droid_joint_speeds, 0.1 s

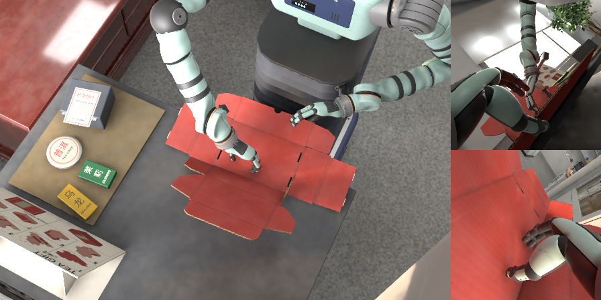R joints 101 35 -124 89 -15 16 88, 470 -23 819, 7 0 -100, -3 100 0, 48, tips 13 9 105, 17 70 105, 3 70 105. L joints -17 34 -33 132 23 -5 -8, 308 71 867, 59 -51 -63, -47 41 -78, 57, tips 15 -3 104, 18 -72 105, 3 -72 105. Torso joints 245. Base. Camera 1112 246 2420, -37 -19 -91, -45 89 0

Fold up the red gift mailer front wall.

[0.00, 0.00, 0.00, 0.01, 0.00, -0.01, 0.00, 0.39, 0.000, 0.000, 0.000, 0.000, 0.000, 0.000, 0.000, 0.000, 0.000, 0.35, -0.11, 0.23, 0.11, 0.28, -0.74, 0.36, 0.48, -0.003, -0.012, -0.001, 0.000, 0.000, 0.000, 0.000, 0.000, 0.000, 0.000, 0.000, 0.000, 0.00]
